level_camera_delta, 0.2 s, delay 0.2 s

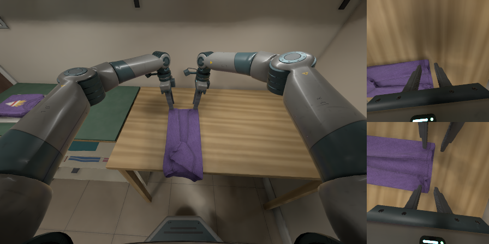R 70 532 611, -14 99 -7, 0 7 100, 41. L -69 532 610, 14 99 -7, 1 7 100, 43. Base. Head 0 48. Camera 574, 0 75 67, 100 0 0

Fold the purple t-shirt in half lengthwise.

R498523501501500500500 L502523502500500500500 B500500500 E500500
